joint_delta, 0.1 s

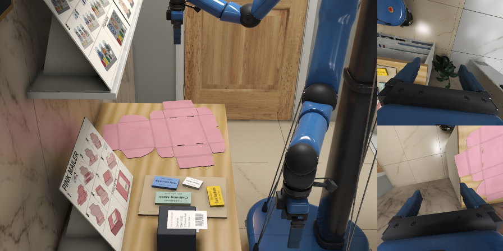R joints 16 29 85 0 -114 -16, 574 -355 262, 0 0 -100, 0 100 0, 94. L joints 70 26 72 0 -98 -70, 254 699 167, 0 0 -100, 0 100 0, 94. Torso joints 845. Base. Camera 513 1623 1061, 0 -85 -53, -100 -1 1

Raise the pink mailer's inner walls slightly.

R499500502500499501500 L500502496500502500500 B495453539
